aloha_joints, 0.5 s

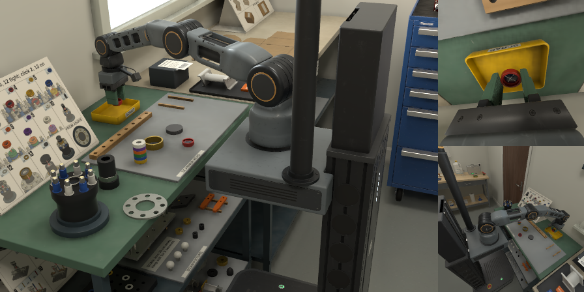R joints 15 73 36 0 71 -17, 676 -169 884, 0 1 -100, -2 100 1, 35. Torso joints 526. Base. Camera -353 1289 1626, 36 -80 -47, -92 -40 -3
[0.270, 1.277, 0.626, 0.006, 1.245, -0.288, 0.38, 0.526, 0.000, 0.000, 0.000]

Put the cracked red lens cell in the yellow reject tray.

[0.264, 1.365, 0.559, 0.006, 1.223, -0.283, 0.23, 0.526, 0.000, 0.000, 0.000]
